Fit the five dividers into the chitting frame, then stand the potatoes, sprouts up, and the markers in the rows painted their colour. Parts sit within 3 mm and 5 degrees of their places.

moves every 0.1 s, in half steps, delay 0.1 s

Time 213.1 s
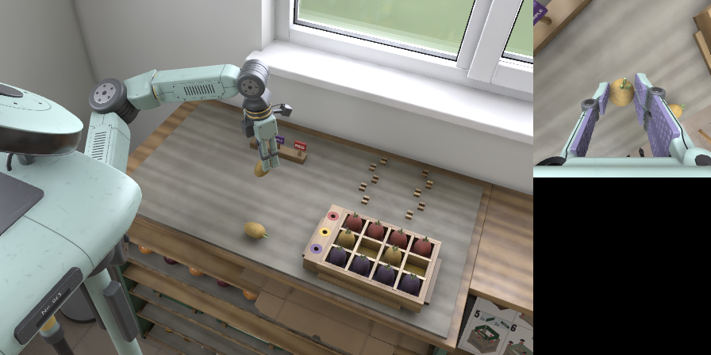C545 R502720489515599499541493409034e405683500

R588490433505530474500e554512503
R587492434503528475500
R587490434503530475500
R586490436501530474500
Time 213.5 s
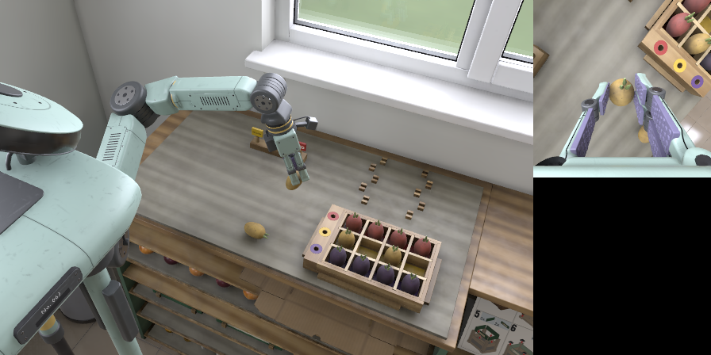C545 R521718474532595497518491402034e418686501

R586490436499528473500
R587490434498528475500
R587490434496530474500
R587490434495528473500
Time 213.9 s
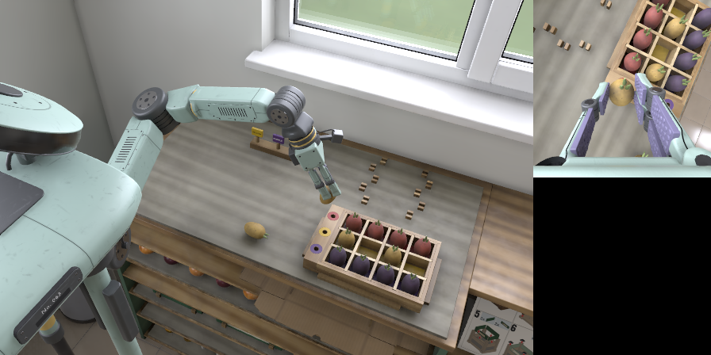C545 R540715459547588488494489401034e431689500

R587490434494528475500
R585490435493528477500
R585490435491528476500e566548480
R571498442490526478500e558548480
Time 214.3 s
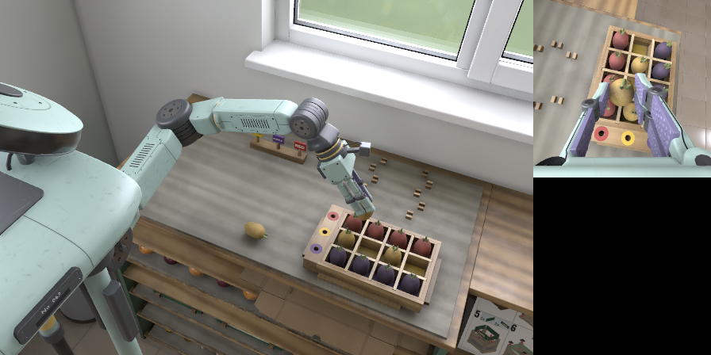C545 R559713445557577472470488405034e445696496

R547514451490520482500
R512532468492512488500
R476552485
R460554495
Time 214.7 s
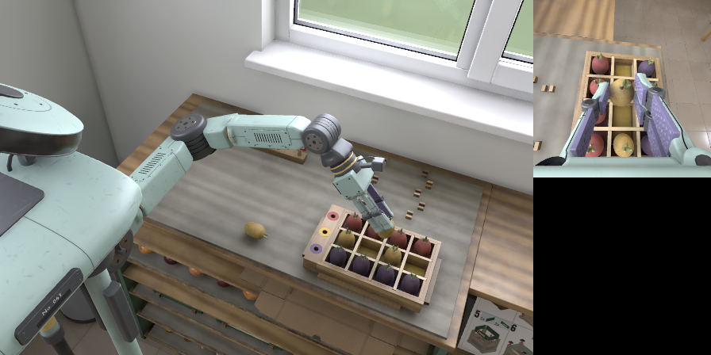C545 R566717435561569461457487411034e453705494

R466540498
R481524498
hold
hold
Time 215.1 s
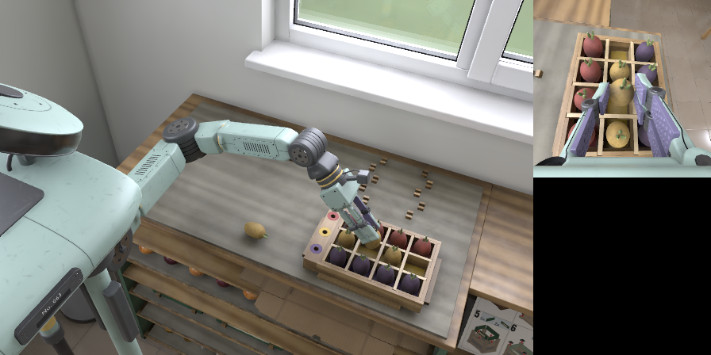C545 R560725434561569460457487411034e446711498

hold
R499514502500502500500
R497530503
R497538503
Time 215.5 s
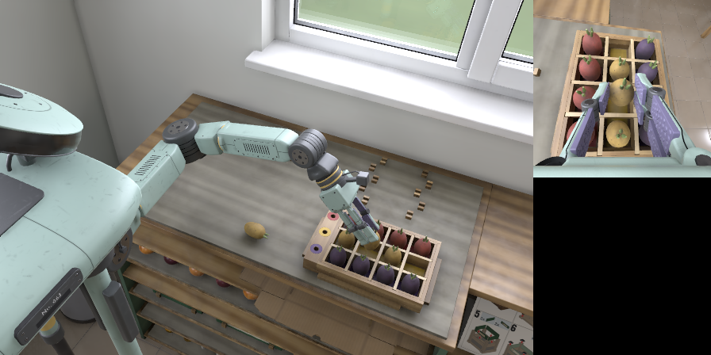C545 R560727435561569460456487411034e446712498

R500536500
R501526498
R500516500
hold
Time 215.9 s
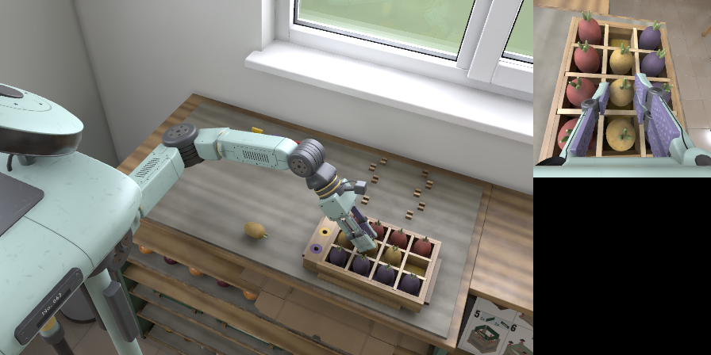C545 R560734435561569460456487411034e445716498

hold
hold
R500500500501500498510
hold
R500500500500500500500
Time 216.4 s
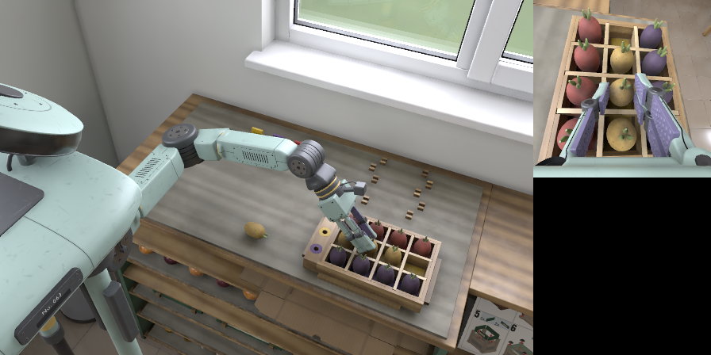C545 R560734435561568460456487411035e445716498

hold
hold
hold
R498488499
R498466499
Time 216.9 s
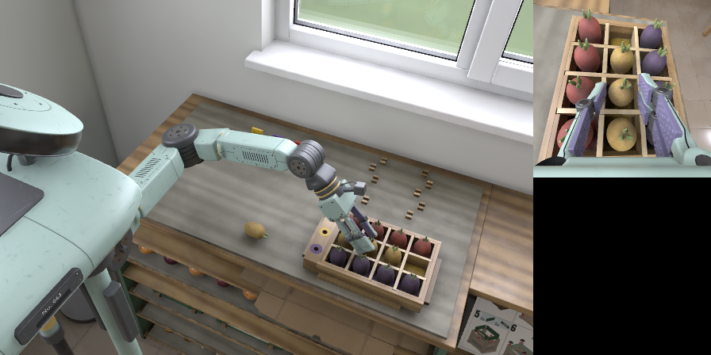C545 R560734435561568460456487411044e445716498

R496452500503500503500
R488450501504500506500
R479458503507502510500
R468470507509502515500
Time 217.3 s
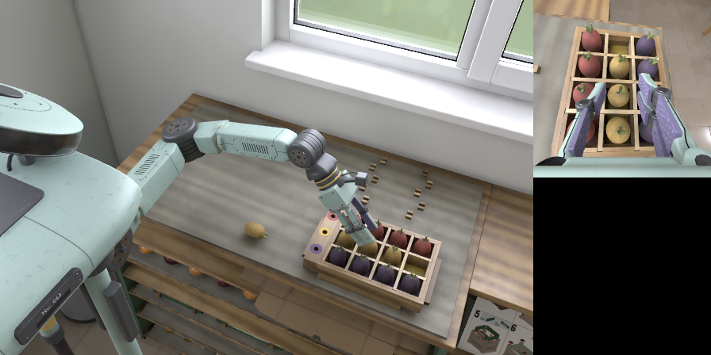C545 R558725435559570461456488411044e445710498

R456482509512502521500
R447498509516502527500
R440508510517502530500
R435512512519502531500
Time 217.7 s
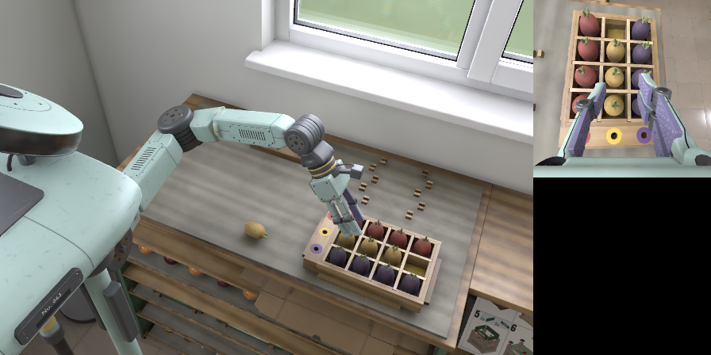C545 R549721437548582467457489410044e445700497

R434514514521502532500e502462492
R434516514520502533500
R433516511519502535500
R432516513520502533500
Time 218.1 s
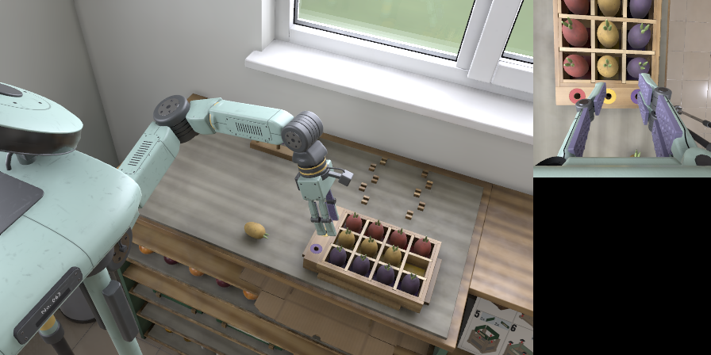C545 R535724439527594480458493410044e444691496

R432514513520502533500
R432514513519500535500
R432514513519500535500
R432514513520500533500
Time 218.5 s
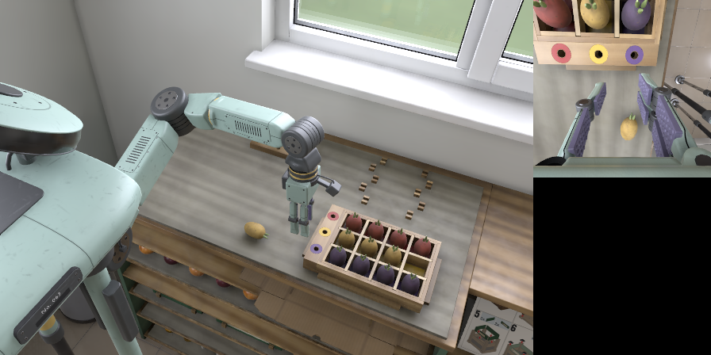C545 R521727442503600493458495409044e444684494

R432514513520500533500
R435512512520500533500
R443510509517500530500
R459508508512498521500
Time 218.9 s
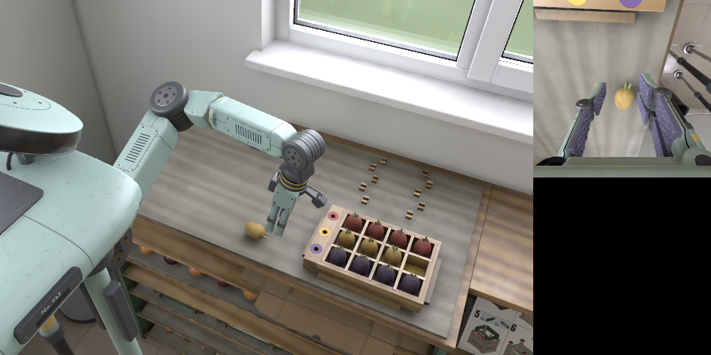C545 R506730445479597508459499409044e445679491

R476506504507498514500
R490502502
hold
hold
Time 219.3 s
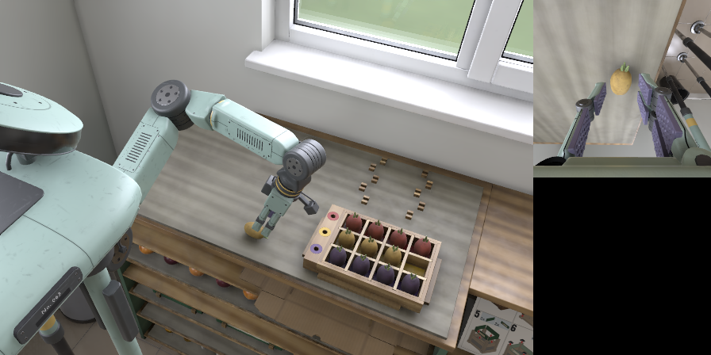C545 R500731446469594514460500408044e445677490

R497520501500500500506
R495538502500502500500
R495546502
R495544502
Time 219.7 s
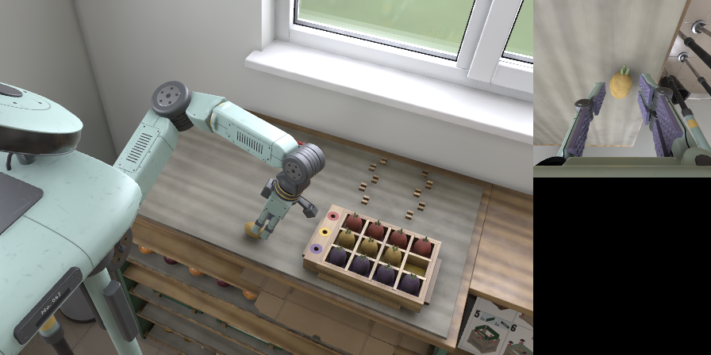C545 R499735447468594514459500409049e445679491

R495534502
R497524503
R497512501
hold
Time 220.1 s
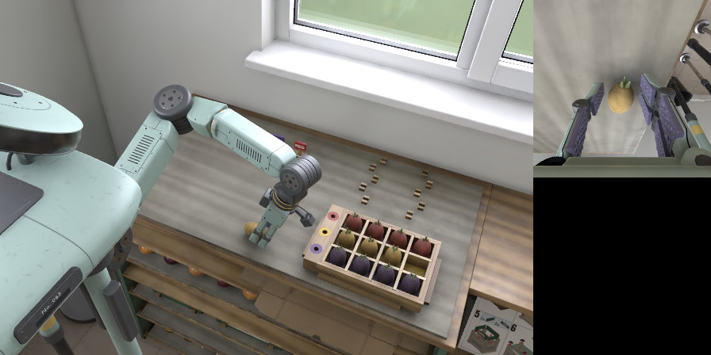C545 R499742447468594514459500409050e445682492

hold
R500500500500500500476
hold
hold
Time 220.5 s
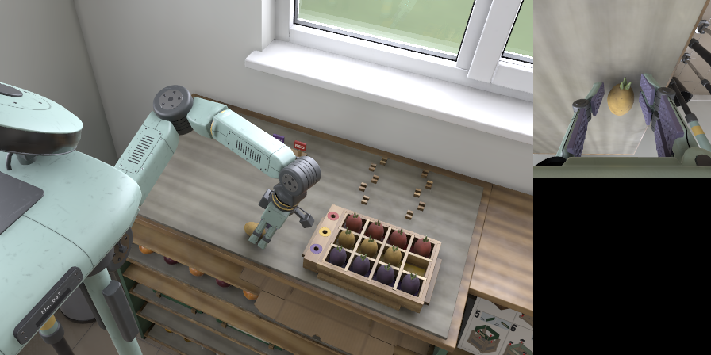C545 R498743447468594514459500409048e445682492

hold
hold
hold
hold
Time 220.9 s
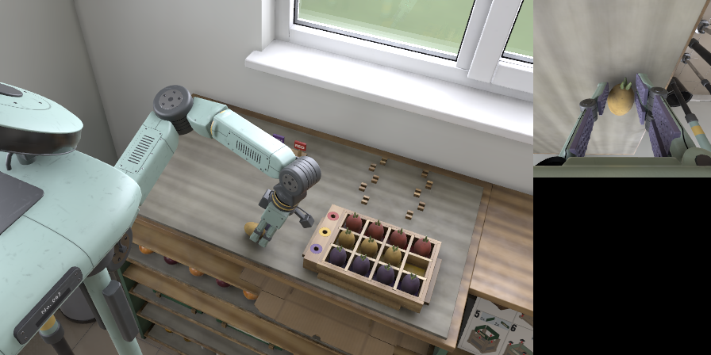C545 R498743447468594514459500409037e445682492

hold
R500496500
R503478499499500497500
R507458499497498497500
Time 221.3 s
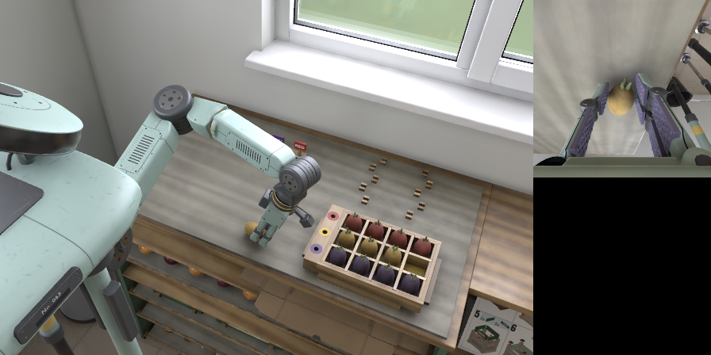C545 R498742447469594514459500409037e445682492

R519452493495490491500
R532456488493484486500
R542464484491480481500
R550472483490476478500
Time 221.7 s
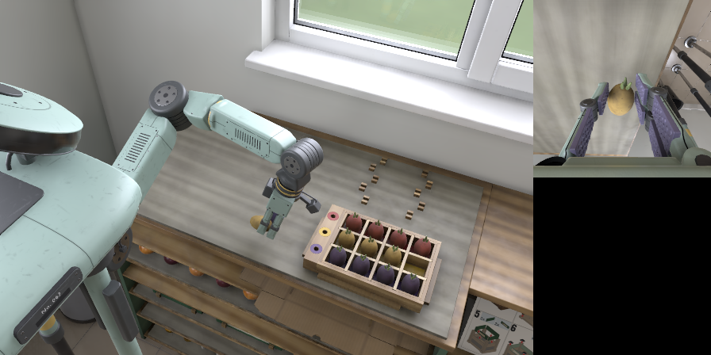C545 R504732445476597507467499406037e444679491

R552474482491474476500
R553474480492472474500
R553474480493472472500
R552474482495474473500e500500500
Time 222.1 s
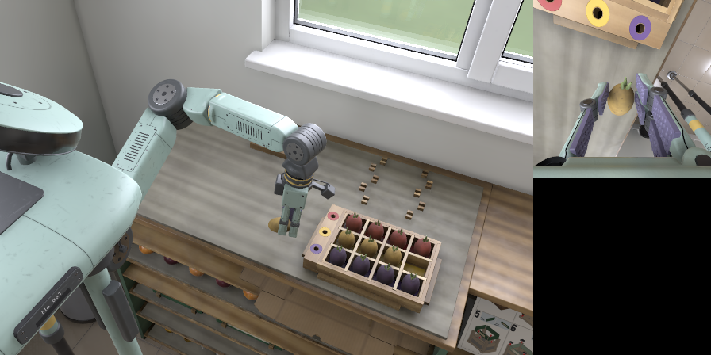C545 R515726441493600498487497401037e444677491

R552476482495474473500e509520504
R554478483497472472500e512520503
R552480482499472473500e513512500
R550480481501474474500e519516498
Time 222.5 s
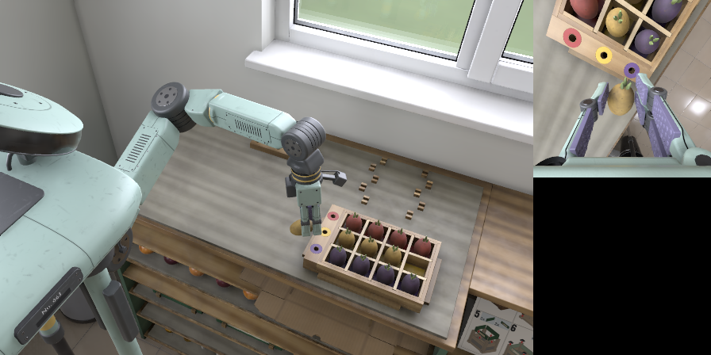C545 R527721437514599496506495400037e445679491

R552482482502474472500e518510495
R553484485502472472500e515498491
R551484484504472473500e525504489
R552484482506472472500e531506486
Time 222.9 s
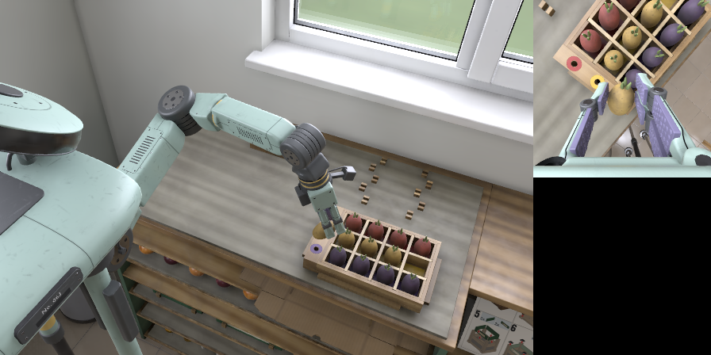C545 R538717433534594502526493404037e450681489

R551486484508474473500e527492479
R551488484507472475500e533496476
R551488484507472475500e543506474
R551490484510472474500e544498467
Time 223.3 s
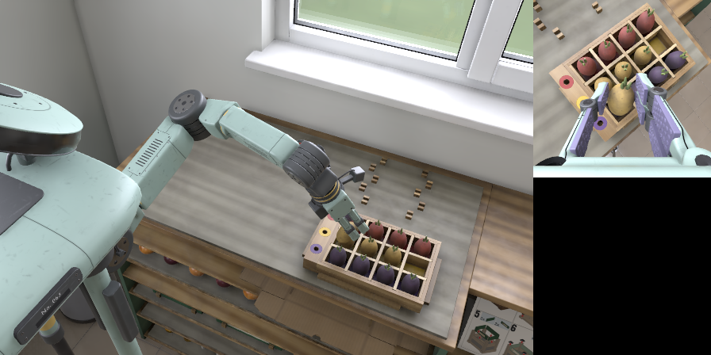C545 R550714430550586515544490411037e457681485

R551492486514472475500e545490459
R549492485513472477500e553506456
R550494483513472477500e556508451
R549496485515472476500e553496443
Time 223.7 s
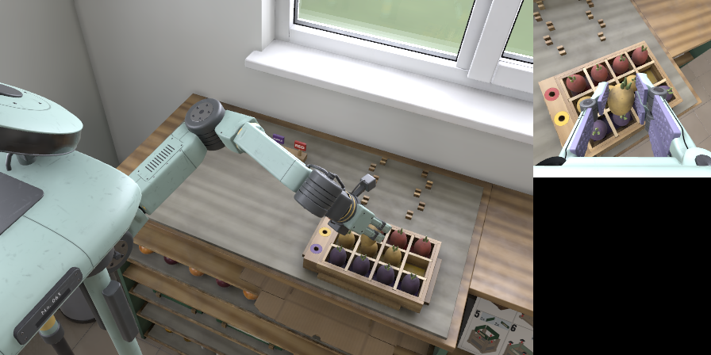C545 R561713426559574533560488421037e467681477

R549494485519470478500
R549496485518470480500
R549500485517472482500
R548500487517472482500
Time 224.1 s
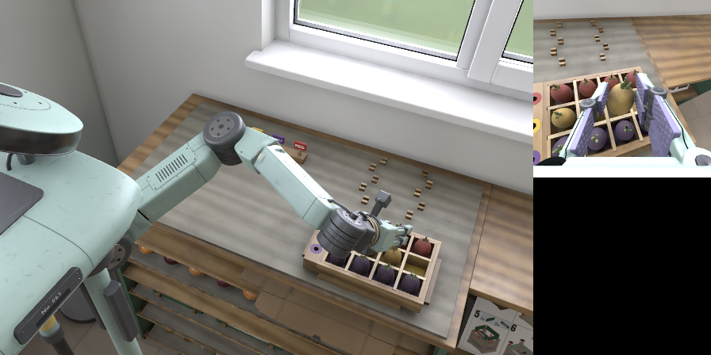C545 R572712423559559555574486435037e479680463

R546502486519472482500
R543506487520474485500e542510414
R538516489517476486500e535514419
R531526490514480489500
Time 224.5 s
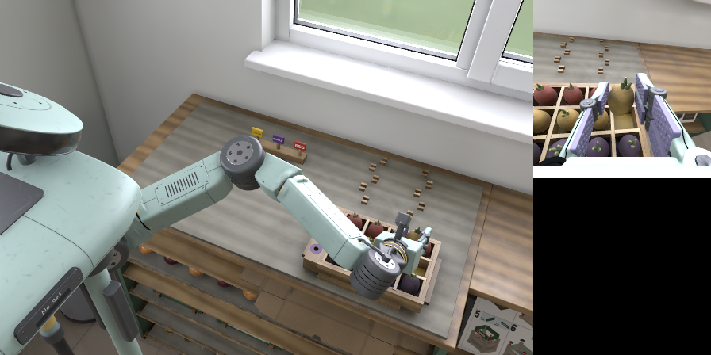C545 R582713420552543574585484449037e489682444

R521542492511486494500
R515550496509492495500
R507548499505496498500
R503536499503498499500
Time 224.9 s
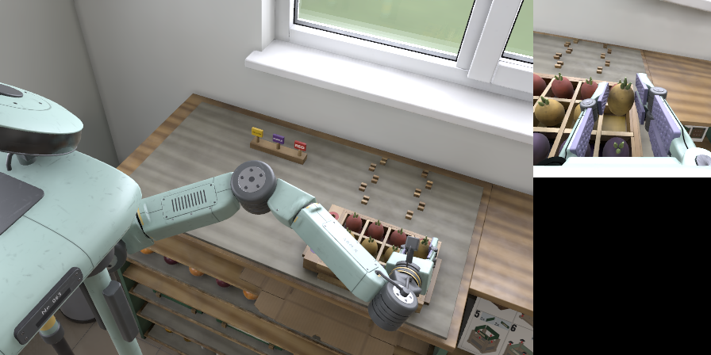C545 R586722418547534581588483456037e494688433

R500518500
hold
hold
R499514502500502500500
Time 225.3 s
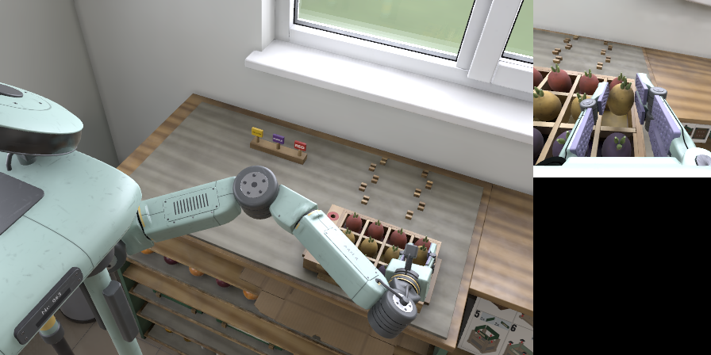C545 R586726418546534582589483457037e495691432

R497530501501502498500e498500504
R498538499503502497500e501498494
R499534497e503506493
R500526500e503510499
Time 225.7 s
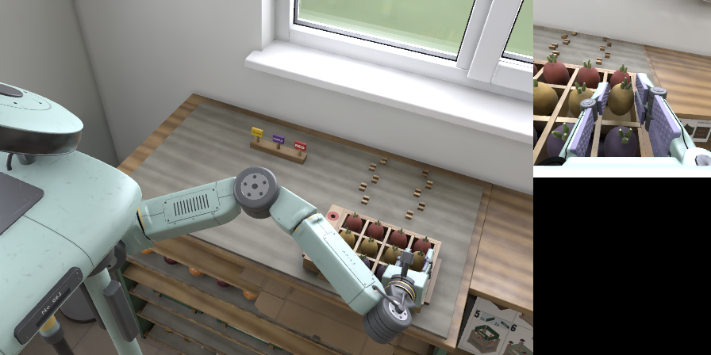C545 R586732418548532582588483455037e495691432

R500516500e500504500
R500506500e500502500
hold
hold
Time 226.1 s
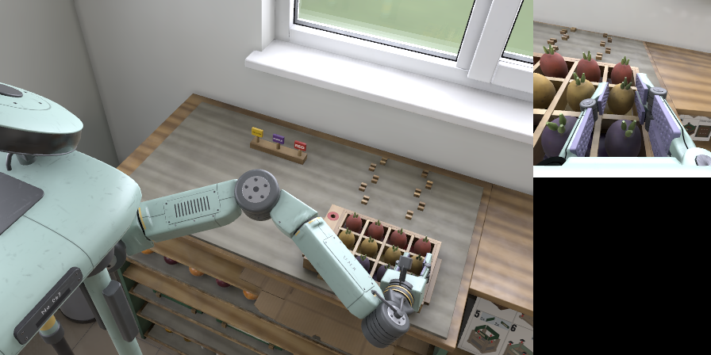C545 R586735418548532582588483455037e496693431

R500500500500500500510
R500500500500500500507
hold
hold
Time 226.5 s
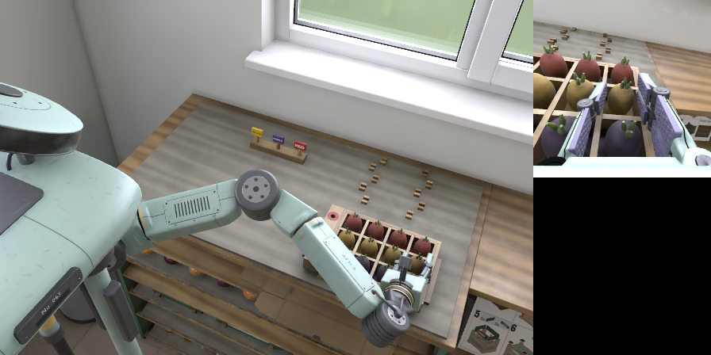C545 R586735418548532582588483455044e496693431

R500496500
R500476500
R499454502
R494444508497502501500
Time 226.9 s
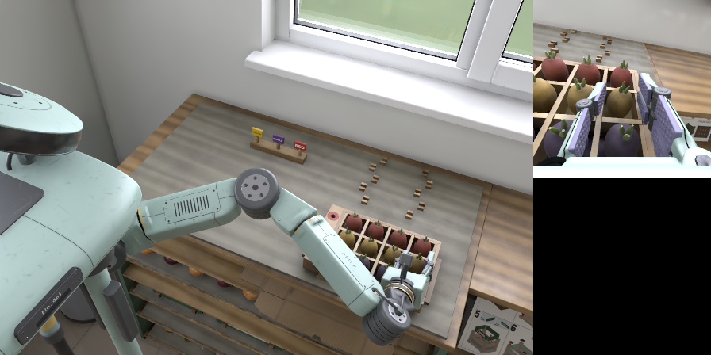C545 R586731418548532582588483455044e496692431

R488446517495506502500
R477456531493514506500
R466472546490520508500
R455490561485526513500
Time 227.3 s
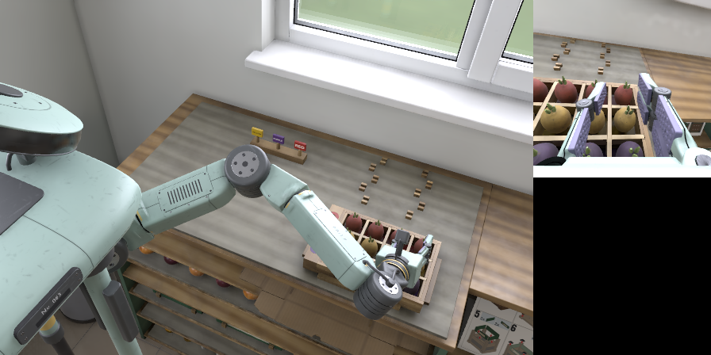C545 R582721423553537576584483449044e491683440

R445500572484530517500e422484636
R442504574485530517500e416516640
R442506579485532517500e408532634
R443504577485532517500e399524614
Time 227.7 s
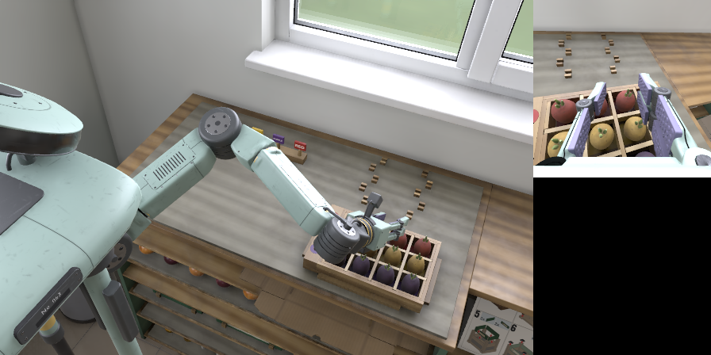C545 R570721438563551558573486433044e475680467

R443504575487530518500
R442506574488530521500
R442506574488532521500
R441504576488532521500
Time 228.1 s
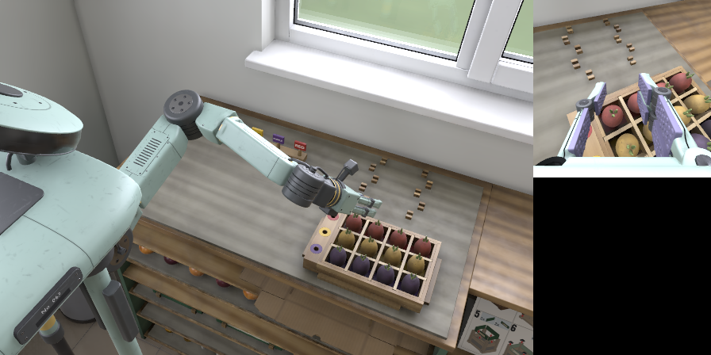C545 R558721455566565537557489419044e452684489

R441504576490530522500
R440506578492530523500
R441506576494532523500
R441506576494532523500
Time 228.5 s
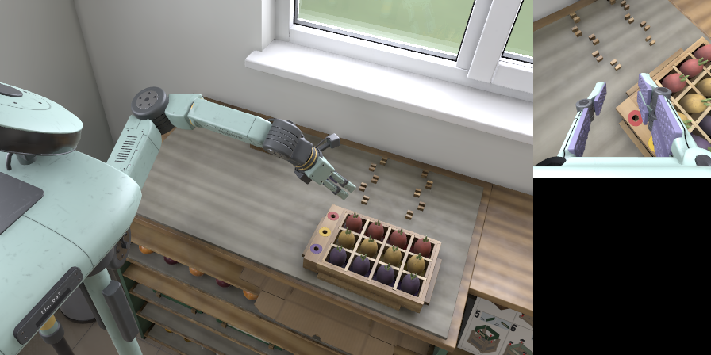C545 R544722471561577517538491408044e430689500

R441504576496530522500e442510511
R439504580498530523500
R441502576498530523500
R442506574500530524500
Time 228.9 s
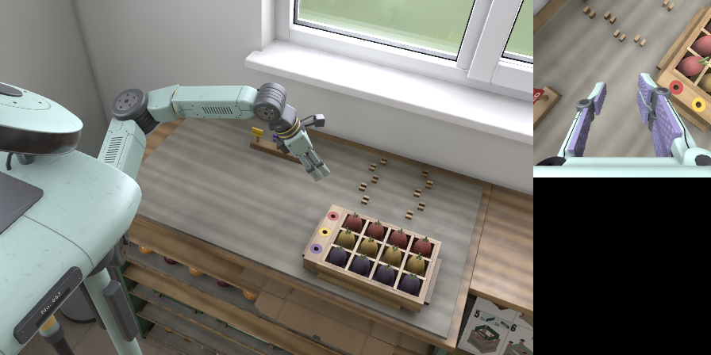C545 R531723488549587502517493402044e416692503

R441506576502530525500
R438504577504530526500
R439504575504528524500
R438506577507528523500
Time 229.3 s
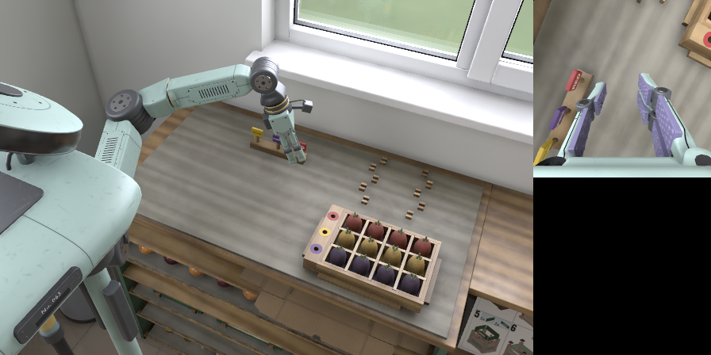C545 R518724505532594494495495400044e412693503

R441506576507528523500
R440504578509528524500
R440502578511530523500
R440504578511528523500
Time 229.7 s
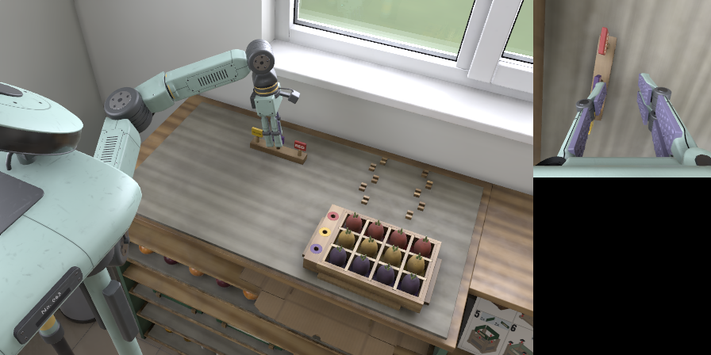C545 R505724521515599493474497404044e412691503

R442504574512526521500
R455502559510522516500
R471500539508514512500
R486502520506506507500
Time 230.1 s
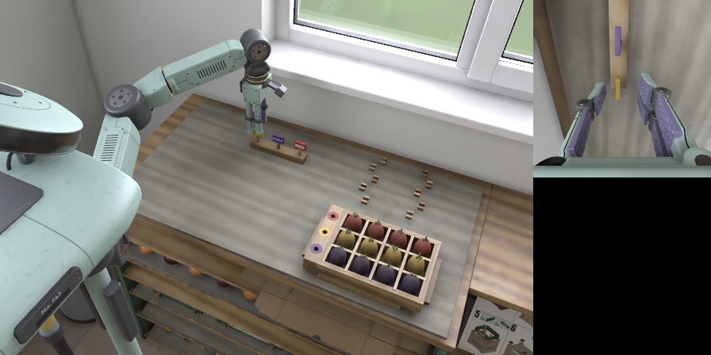C545 R494725535502600498457499410044e412689502

hold
hold
hold
R503520499502500501486e497502501
R502540501e491500500
